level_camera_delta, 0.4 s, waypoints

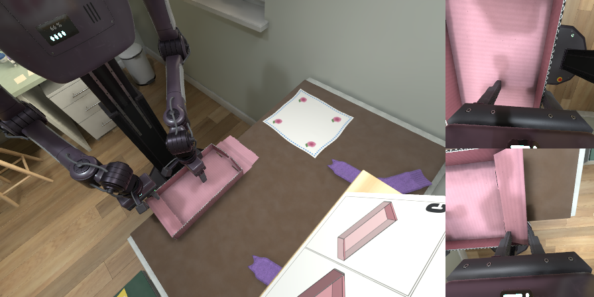R -349 677 229, 2 100 0, -73 1 -68, 35. L -201 710 346, 0 100 -1, -69 1 72, 79. Base. Camera 736, -12 84 53, 99 14 0

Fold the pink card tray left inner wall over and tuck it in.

R495520496500500502480 L501508502504501503498 B500500500
